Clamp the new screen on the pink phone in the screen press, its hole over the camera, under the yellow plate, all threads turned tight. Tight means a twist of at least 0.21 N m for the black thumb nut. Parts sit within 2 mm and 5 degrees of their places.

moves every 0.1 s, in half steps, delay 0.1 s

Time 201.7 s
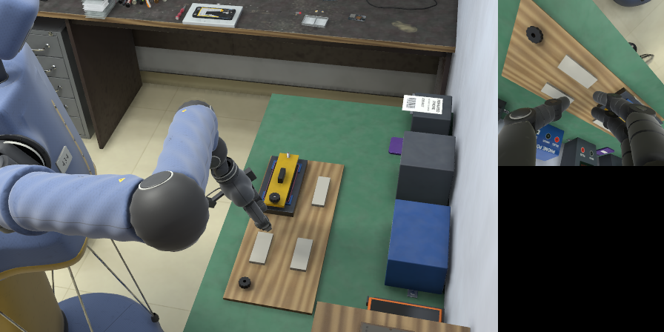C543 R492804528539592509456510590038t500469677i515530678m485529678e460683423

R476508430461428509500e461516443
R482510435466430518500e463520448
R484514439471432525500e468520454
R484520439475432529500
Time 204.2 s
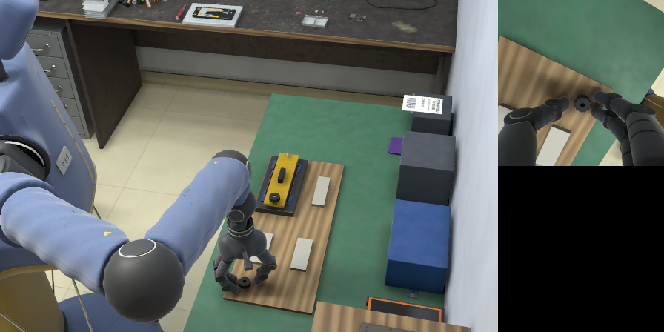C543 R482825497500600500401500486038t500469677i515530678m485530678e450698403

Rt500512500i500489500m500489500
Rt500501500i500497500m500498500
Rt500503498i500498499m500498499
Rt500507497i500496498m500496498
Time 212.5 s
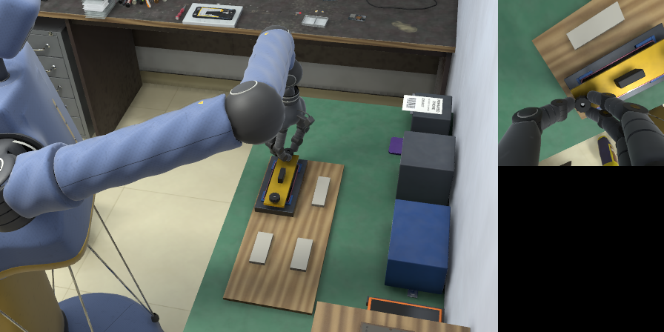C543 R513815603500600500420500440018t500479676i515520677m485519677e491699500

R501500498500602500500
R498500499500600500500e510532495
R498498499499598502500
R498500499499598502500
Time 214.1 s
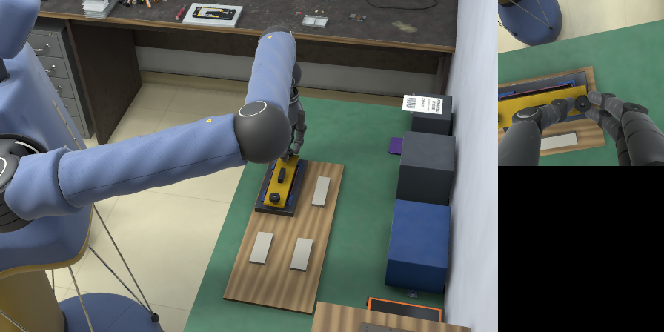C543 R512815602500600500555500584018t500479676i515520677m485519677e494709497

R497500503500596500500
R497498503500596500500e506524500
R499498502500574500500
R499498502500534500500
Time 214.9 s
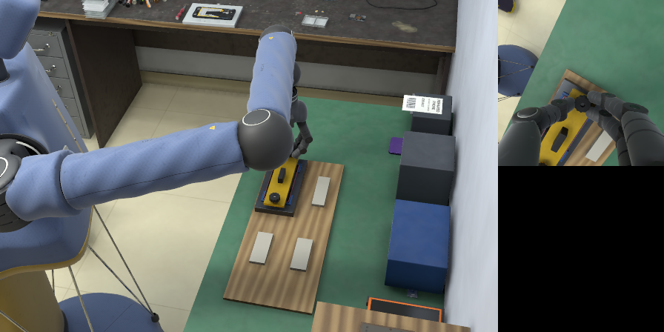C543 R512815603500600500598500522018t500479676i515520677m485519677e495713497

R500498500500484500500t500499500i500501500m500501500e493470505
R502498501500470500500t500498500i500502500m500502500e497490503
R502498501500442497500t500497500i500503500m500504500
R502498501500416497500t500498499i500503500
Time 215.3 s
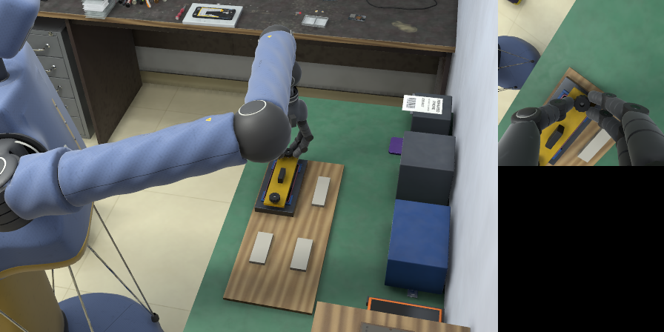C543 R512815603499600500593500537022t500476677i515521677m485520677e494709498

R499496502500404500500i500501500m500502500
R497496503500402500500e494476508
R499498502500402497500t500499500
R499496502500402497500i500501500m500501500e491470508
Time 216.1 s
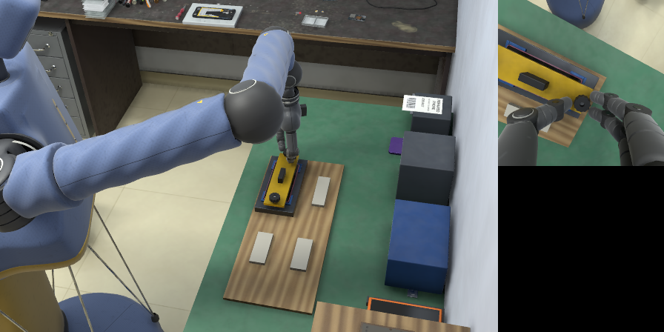C543 R513815603500600500477500597029t500473676i515525677m485525678e491698500

R499498502500396500500
R499496502500398500500e487468512
R499496502501398498500
R497498503501396498500e484466518
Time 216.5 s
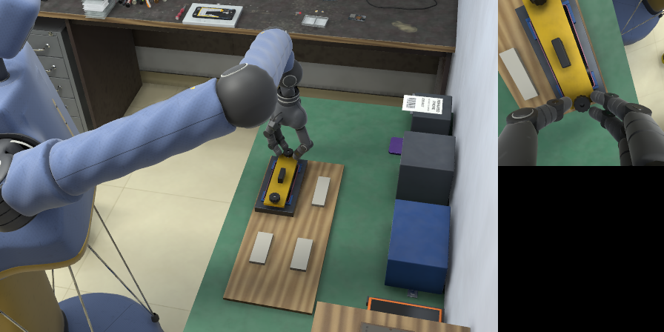C543 R513815603500600500416500555030t500473676i515526678m485525678e488690503

R497498503498396499500
R497498503498396499500
R497498503501398498500e483468517
R499498502501398498500
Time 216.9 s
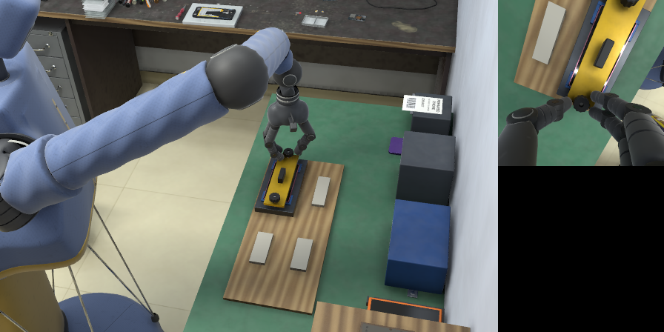C543 R513815603500600500402500481030t500473676i515526678m485525678e484682507

R499496502500398500500
R496498502500398500500e478466526
R497498503501398498500
R496496502501396498500
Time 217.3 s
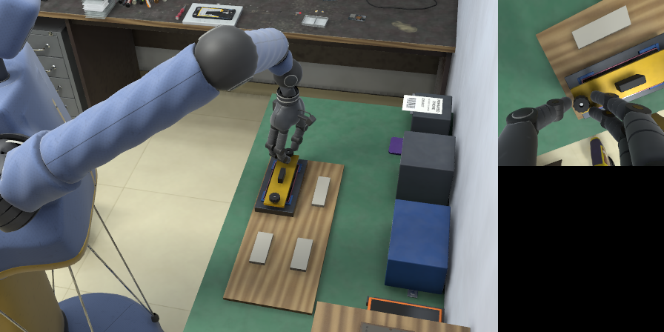C543 R513815603500600500441500419030t500473676i515526678m485525678e479674511

R496496502501396498500
R496498502498398499500e473466535
R496498502498398499500
R497498503501396498500
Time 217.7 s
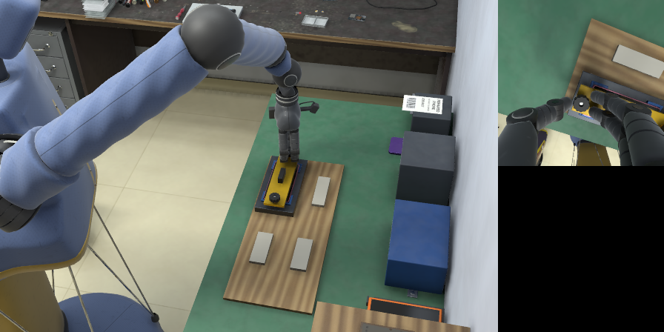C543 R512815603500600500513500401030t500473676i515526678m485525678e474666517

R497498500501396498500e473470532
R498498499500398500500
R497496500500398500500
R497498500500398500500e471476541
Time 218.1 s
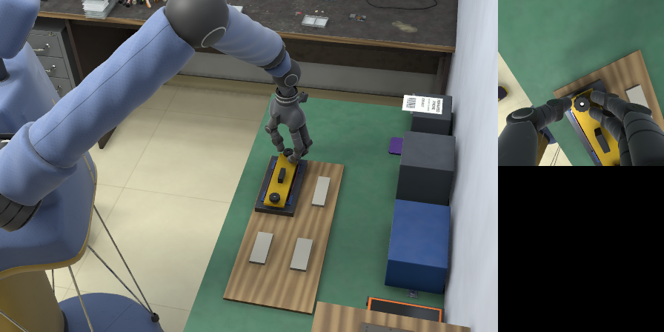C543 R512815603500600500572500431030t500473676i515526678m485525678e467659525

R497498500501398498500
R497498500501396498500
R497498500500424500500
R499498502500464500500
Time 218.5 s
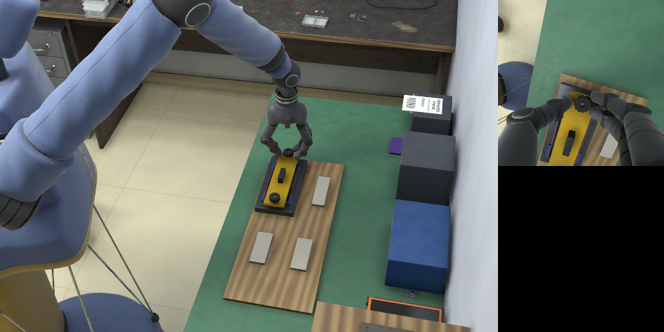C543 R512815603500600500600500507030t500473676i515526678m485525678e460653533

hold
hold
Ri500498500m500499500
R497496500t500504501i500494500m500495500
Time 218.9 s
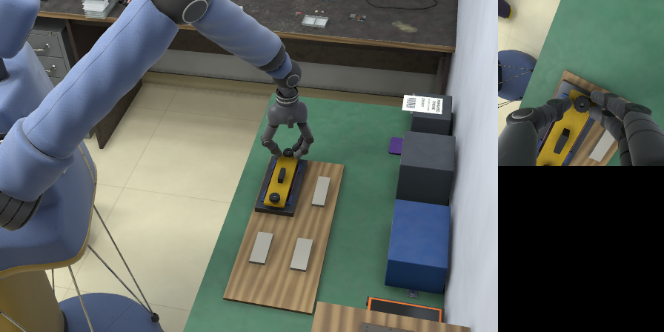C543 R512815603500600500599500515030t500473676i515526678m485525678e458652535

R497496500498502499500e511510491
R499496502498504499500t500504501i500494500m500495500e519514484
R499498502500510500500t500506500i500499500m500496500e521518481
R499498502500542500500t500503499i500497499m500498499e533526468
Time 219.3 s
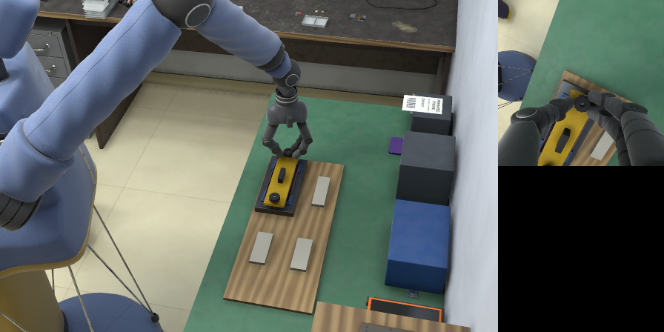C543 R512815603500600500599500513022t500477677i515521679m485521678e460653532

R497498503500578500500t500506497i500495498m500496498e554546443
R500498503500600500500t500507496i500493497m500494497
R500500503500604500500t500508496i500492497m500493497
R499498504499604502500t500510496m500493497
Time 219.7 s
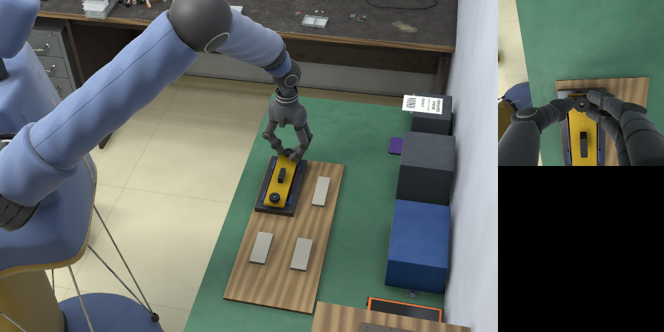C543 R512815603500600500590500457019t500478676i515519678m485519677e468660522

R499496504499606502500t500511496i500493498m500493498
R500496503500606500500
R500496503500604500500
R502496501500606500500e527540478
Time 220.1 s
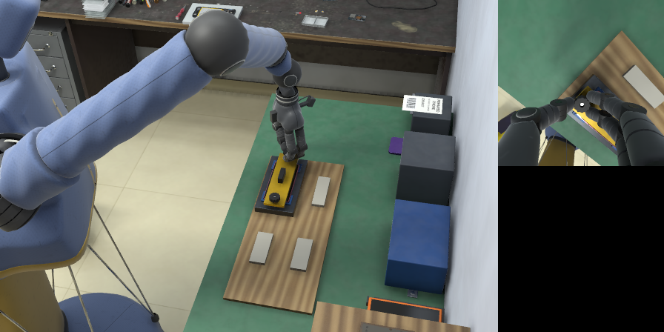C543 R512815603500600500534500406018t500478676i515519678m485519677e476669515

R503498503500606500500
R503496503500606500500
R503496500499604502500
R503498500499604502500e523542483
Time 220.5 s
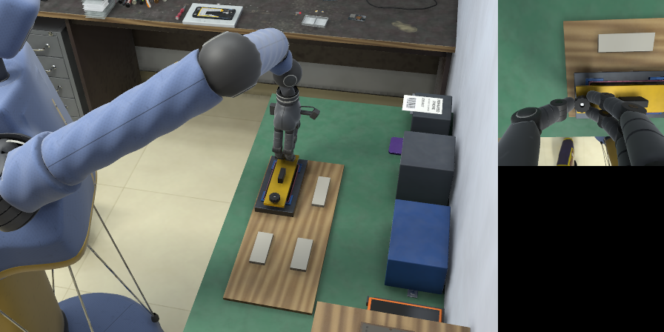C543 R513815603500600500458500409018t500479676i515519678m485519678e481677509

R503496500500606500500
R503496500500606500500
R503496500500604500500e519540487
R501496498500598500500
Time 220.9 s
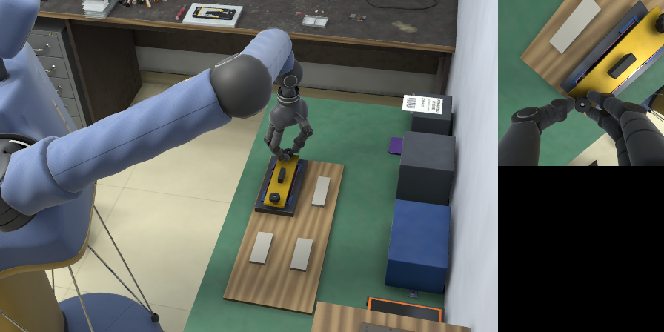C543 R513815603499600500407500464018t500479676i515520678m485520678e486686505

R501498498498592499500t500508497i500491497m500491497e508518497
R501498498500592500500
R498496499500596500500e511526493
R500496497500598500500
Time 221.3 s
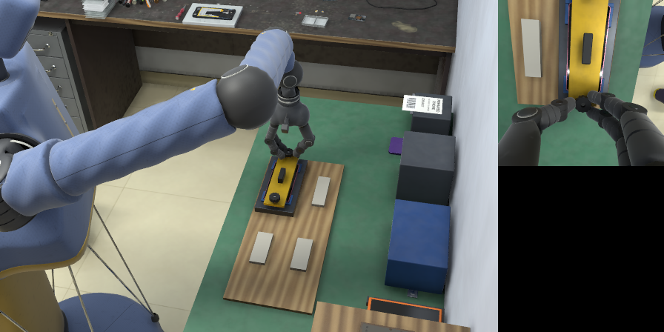C543 R513815603500600501405500533018t500480676i515520678m485520678e488691502

R498496499500600500500
R498496499500600500500e512534492
R498496499499600502500
R497496500499600502500
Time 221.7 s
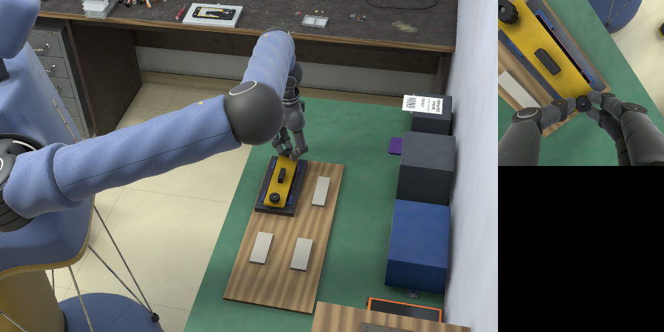C543 R513815602500600501444499583018t500480676i515520678m485520678e491698499

R499496502500600500500i500490496m500490496e510530495
R499496502498600499500
R499496502500602500500m500491497
R499496502500600500500e508530497
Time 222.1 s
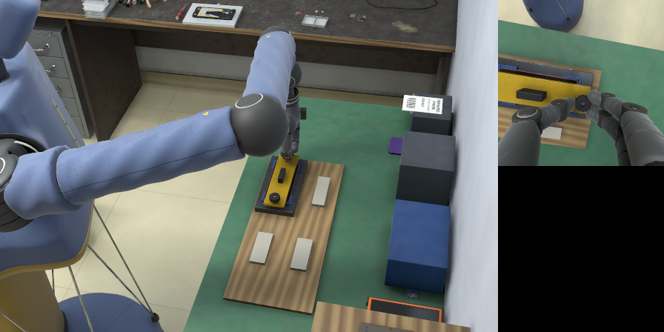C543 R512815602500600500523500597018t500479676i515520678m485519677e493705498

R499496502500600500500
R499496502500600500500e506522502
R499496502500596500500
R499496502500590500500e500500503
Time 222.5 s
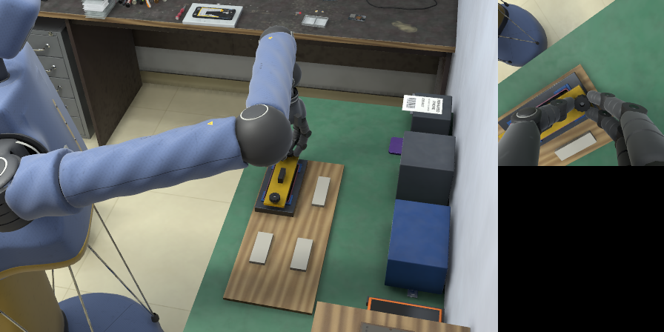C543 R512815602500600500582500557018t500479676i515519678m485518677e495710497

R499496502500566500500e495480506
R499496502500530500500
R500496500500506500500i500493498m500494498
R500496500
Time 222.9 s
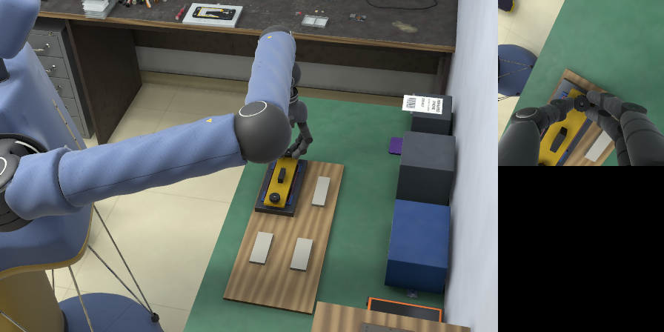C543 R512815603500600500598500522018t500478676i515519677m485518677e494709497

hold
Rt500505499i500497499m500497499e499494502
R499496502500496500500t500499500i500500499m500501500e496484505
R500496500498488499500t500498500i500502500m500502500e495480506
R500496500498478499500t500497500i500503500m500503500
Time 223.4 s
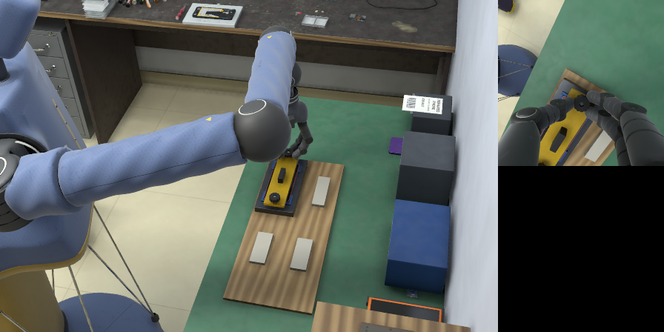C543 R512815603500600500598500522019t500477677i515519678m485518677e494707498

R499496502500454500500t500498500i500503500m500504500
R500498503500424500500m500503500e493478505
R500498503500408500500
R497496503500402500500i500502500m500503500e491472511
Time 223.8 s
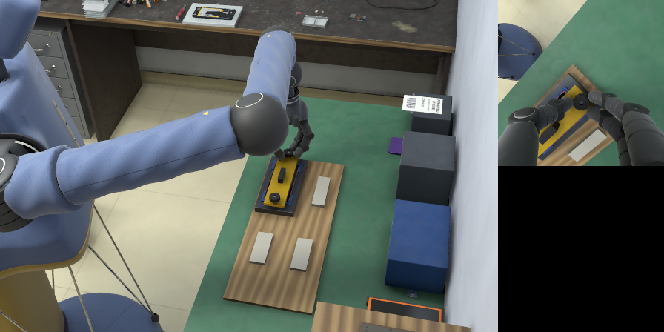C543 R513815602500600500585500553025t500474677i515522678m485522677e493703498

R499498502500402497500t500499500i500502500
R499496502501402498500i500502500m500503501e489468509
R499498502500402500500
R499496502498398499500
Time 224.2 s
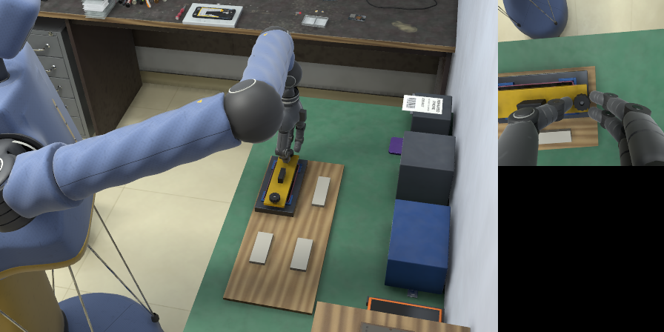C543 R513815602500600500538500593028t500474677i515524678m485524677e490696500

R499498502498396499500i500501500e487470515
R499498502500396500500
R499498502500398500500e484466515
R497498503500398500500
